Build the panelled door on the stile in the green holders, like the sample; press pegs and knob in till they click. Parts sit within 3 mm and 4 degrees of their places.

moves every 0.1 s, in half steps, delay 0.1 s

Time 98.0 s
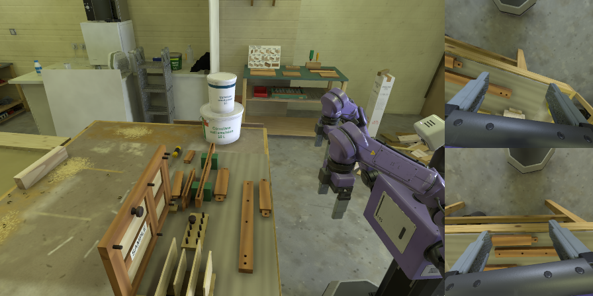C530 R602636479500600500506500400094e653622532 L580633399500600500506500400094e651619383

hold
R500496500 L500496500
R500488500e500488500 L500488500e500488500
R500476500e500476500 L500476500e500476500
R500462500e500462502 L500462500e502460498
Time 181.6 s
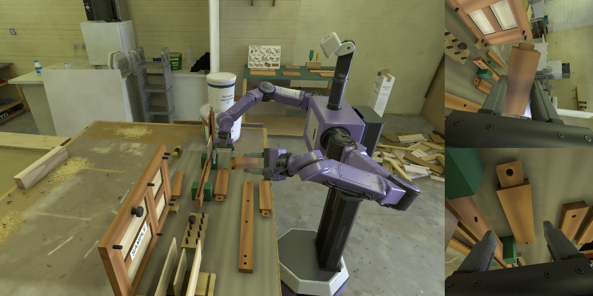C530 R501687533495590456599500490078e561619615 L520616431428535560498413549039e636630410

R501534486
R501558474502498500500
R498574467
R499578463
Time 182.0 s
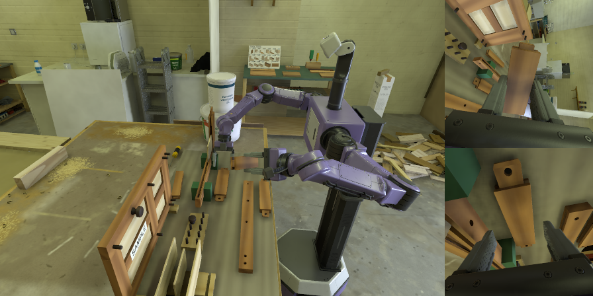C530 R501692531496590456599500490078e560622613 L521616431428535560498413549039e636630410

R498572467
R499558473
R500542480
R500524488
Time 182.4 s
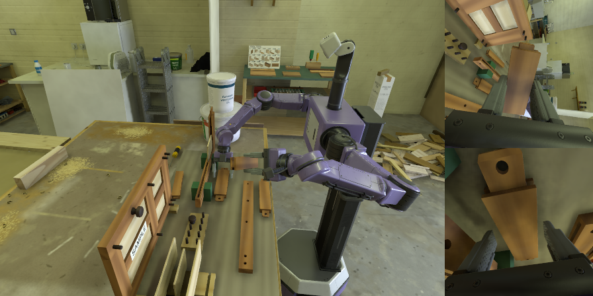C530 R501705525496590457600500491078e559629606 L520616430428535560498413549039e636630410

R499510496
hold
R500500500500500500460
R500500500500500500460
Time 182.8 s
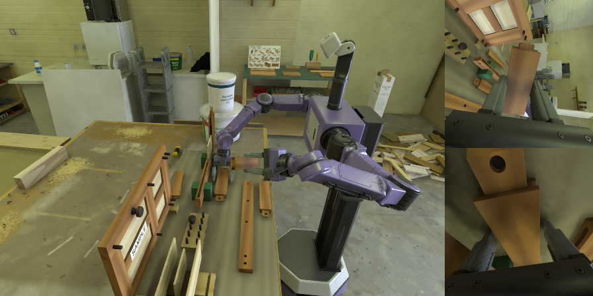C530 R501708524496590457600500491078e559632604 L520616430428535560498413549039e636630410

R500500500500500500460
R500500500500500500490
R500500500500500500490
R500500500500500500490
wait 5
R502480500
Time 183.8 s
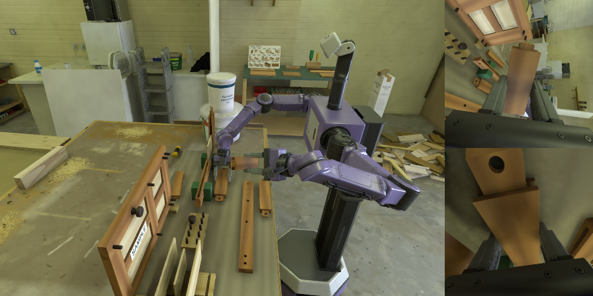C530 R501708524496590457600500491060e559632604 L520616431428535560498413549039e636630410

R502460500
R508436503507492505500
R515424507514484511500
R521416510522476514500
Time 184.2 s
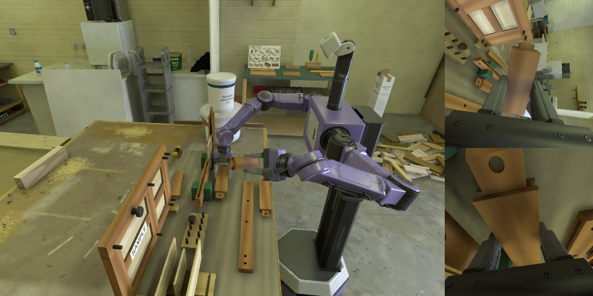C530 R501701524495591459600502493060e559628605 L520616431428535560498413549039e636630410

R522416512525472517500
R518418511527470517500
R514424513529470518500
R508428514529470520500
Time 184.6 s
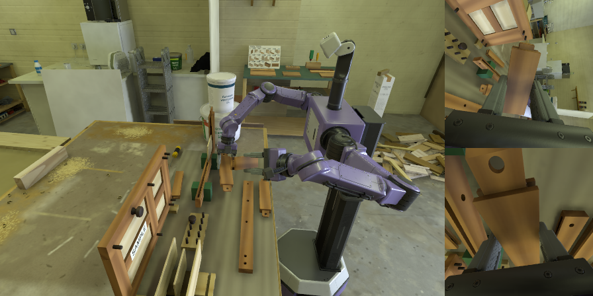C530 R505687526492596472599512510060e561616604 L520616431428535560498413549039e636630410

R503432515531470520500
R495434515531472522500
R491438517531472522500
R485442516531474522500
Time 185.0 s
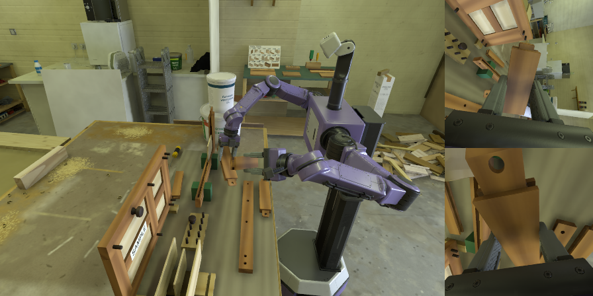C530 R505677528485598485594519528060e564605600 L520616431428535560498413549039e636630410

R483444515529474522500
R481448515528474523500
R479450514528472523500
R477452514530474524500e526466470
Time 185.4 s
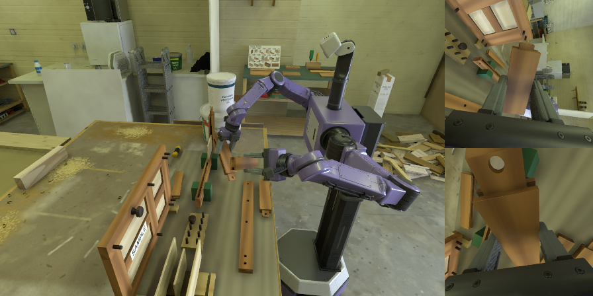C530 R502667531472596500584525548060e568599596 L520616430428535560498413549039e636630410

R475454512530474524500e526468470
R474456511530474526500
R472458511528474525500
R472460511528474525500
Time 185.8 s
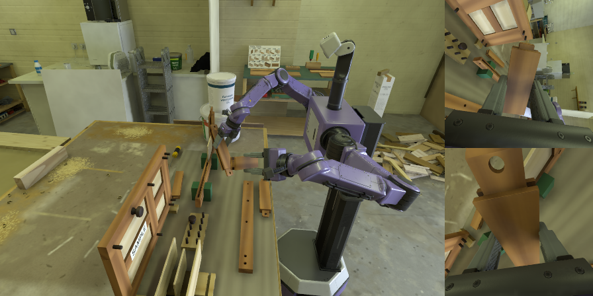C530 R497659533457590511572526565060e572593591 L520616430428535560498413549039e636630410

R470462511526474525500
R470464509528472527500
R470464509528472527500
R470466507528472527500
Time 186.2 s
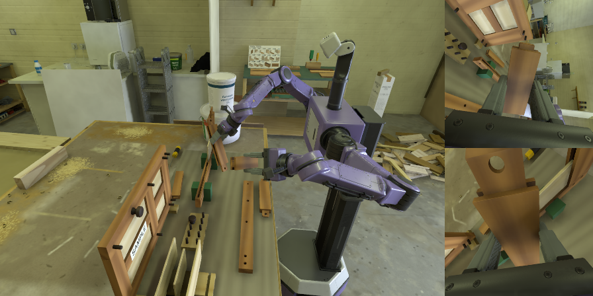C530 R492653534442579517556524579060e575590588 L520616431428535560498413549039e636630410

R470468507526472525500
R471472505526472525500
R471474505526472525500
R471476503526472527500
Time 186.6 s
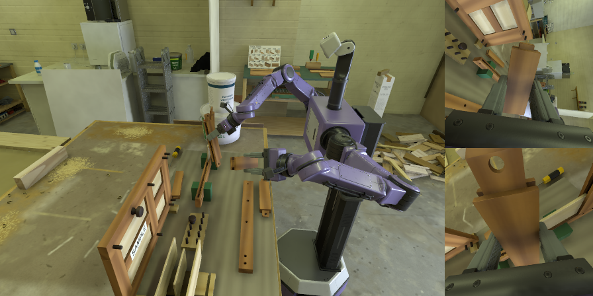C530 R487648535428567518539518590060e578587587 L520616431428535560498413549039e636630410

R473478503526472527500
R475482502526472525500
R480486500524472523500
R484496501521476520500e501498504
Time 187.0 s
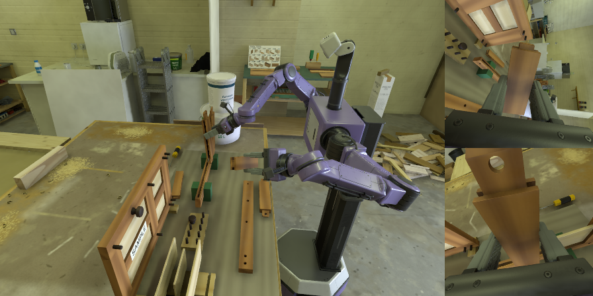C530 R482645535416552514521508597060e580585587 L520616430428535560498413549039e636630410

R490506500517482517500e495504505
R494522501510488510500
R498532500505494505500
R500528500e487514504
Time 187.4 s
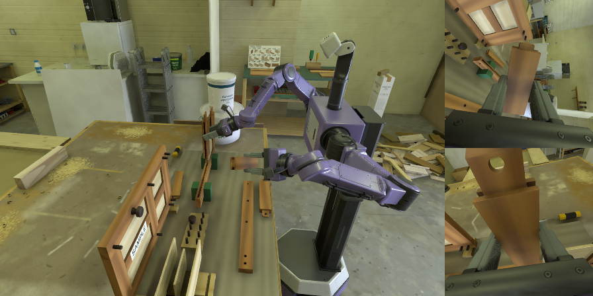C530 R480646535410544509511500599060e579585587 L520616431428535560498413549039e636630410

R502516500
hold
hold
hold
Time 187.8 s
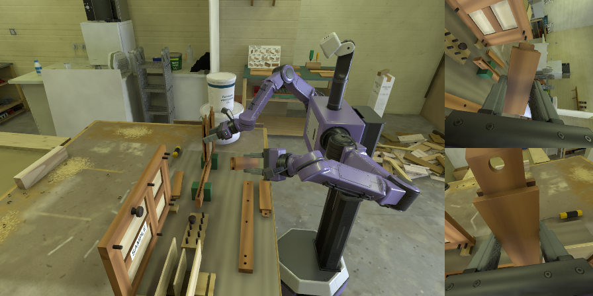C530 R480650535410543509510500600060e577587588 L520616430428535560498413549039e636630410

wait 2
R502498500
R503498505
R504498509
R504500513
R503500515
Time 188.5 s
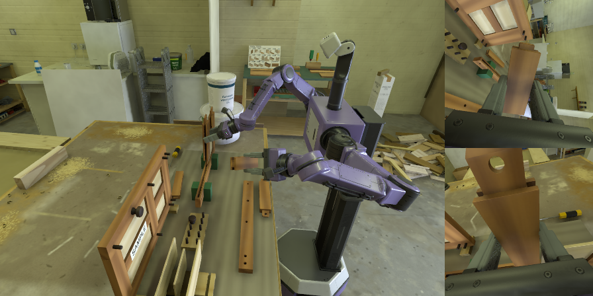C530 R480649536410543509510500600060e578587588 L520616430428535560498413549039e636630410

R501502514500502500500
R501500514
R501500514
R502504511
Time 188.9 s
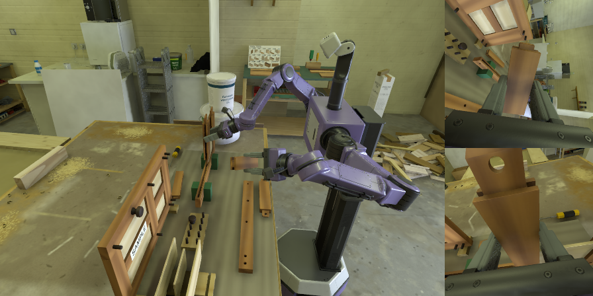C530 R480650538410543509510500599060e578586589 L520616431428535560498413549039e636630410

R503508507
R502512502
R502514500
R500514500
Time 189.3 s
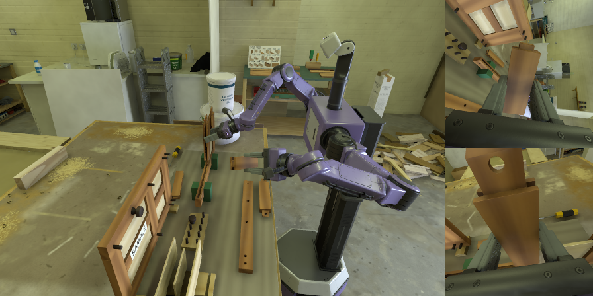C530 R480651539410543510511500599060e578586590 L520616431428535560498413549039e636630410

R502514500
R502514500
R502514502
R502514502
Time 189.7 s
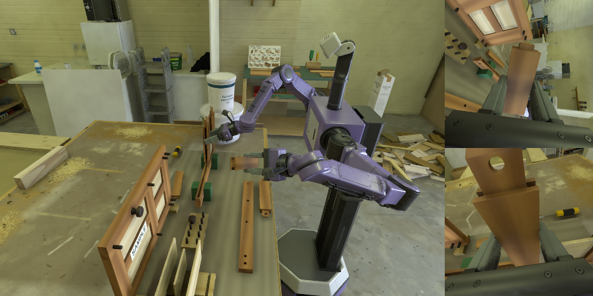C530 R480654539410543510511500599060e577587589 L520616431428535560498413549039e636630410

R500512500
R500512500
R500512500
R502514500
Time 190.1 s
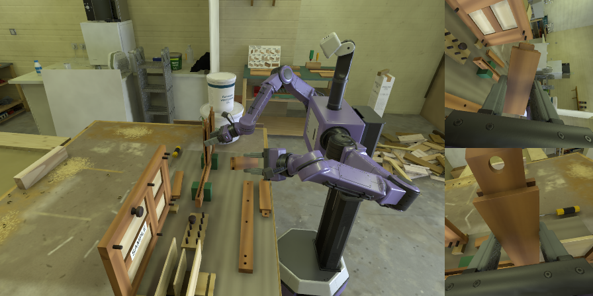C530 R480656539410543510511500599060e576589589 L520616431428535560498413549039e636630410

R502514500
R502514500
R502512500
R502512500
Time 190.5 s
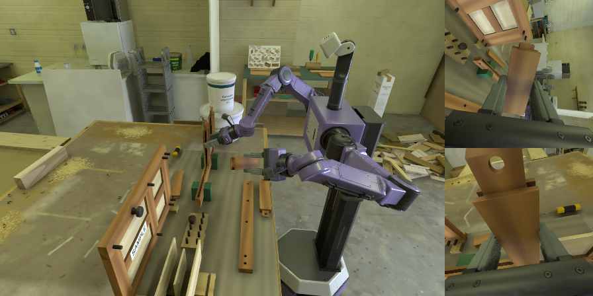C530 R480659539410543510511500599060e575590588 L520616431428535560498413549039e636630410

hold
hold
hold
R500502500500500500510 L494500521496502499500
R504500501 L488502545488504498500
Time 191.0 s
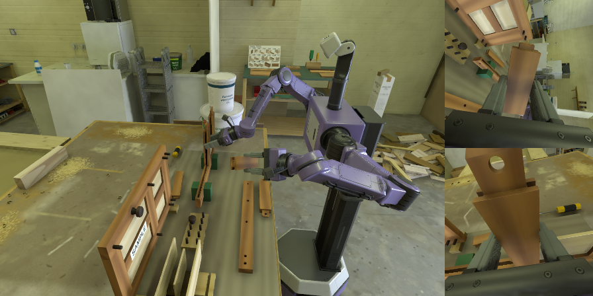C530 R481660539410543510511500599060e575590588 L520616431428535560498413549039e636630410

R518492499 L478502577478508498500
R535482498 L470498598468512496500
R553472498498500498500 L465494612462514497500
R565466500492502497500 L467492612458516498500
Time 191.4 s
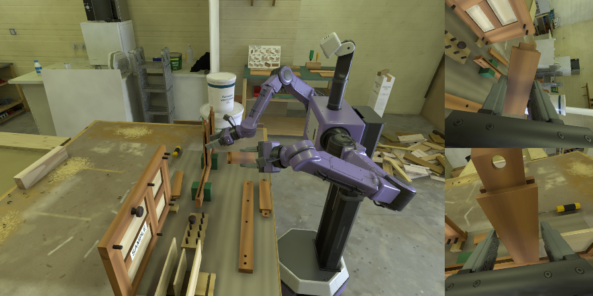C530 R483659539410543510511500599070e576589588 L517616441431542558499419558039e631629409

R567458514481506492500e537450543 L468492608457516500500
R565450532470508486524e538448572 L469490602457518502500
R557444553462512483500 L472490599457518504500
R549442568459512480500 L474488597457518504500
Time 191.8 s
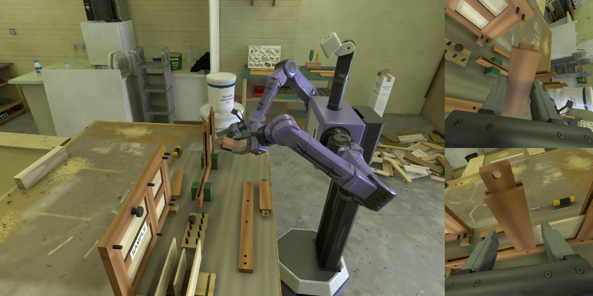C530 R494653541412547508513508599084e582581595 L511615459437557552505436576039e614628409

R543440575457514480500 L477488593456516506500e391490531
R538438580457514480500 L477488589456516506500
R535438584457514482500 L478488585456518508500
R533436585457512482500 L479490584458518509500
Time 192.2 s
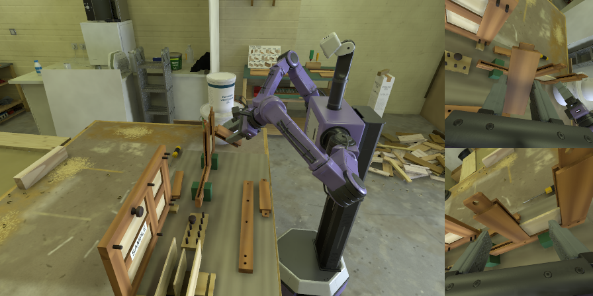C530 R502643552418558501522530593094e588576616 L507614475440567543515457589039e595627413

R530436589457512480500 L481490582458518509500
R528436591457512480500 L481490582457518510500
R527436594457514480500 L481492580459520513500
R529434595457514480500 L482492578459520513500
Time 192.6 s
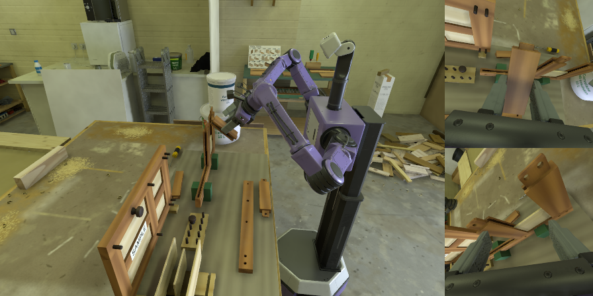C530 R507632567425565491533549581094e597579638 L503612489440574531527482595039e580621421

R529432599457514480500 L484492576459518513500
R528428601455514481500 L484492574459518515500
R528426605457512482500 L484494574460518517500
R529424607457512482500 L482494574460518517500
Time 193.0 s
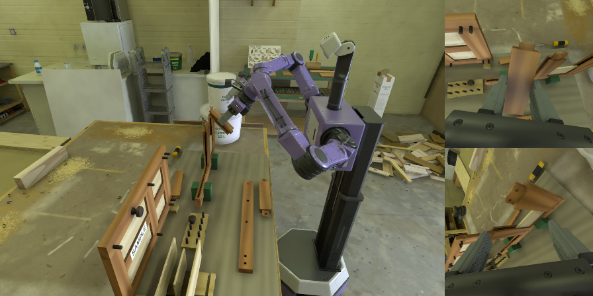C530 R512620583431570480545563564094e608587655 L500611502438576519538508592039e571614431

R530424605460512483500e543560555 L483496572460518519500e464466561
R531426599464510483500 L483496570462518519500
R526438582474508487500 L483498570462518521500
R519454560481506490500 L483496570463518522500
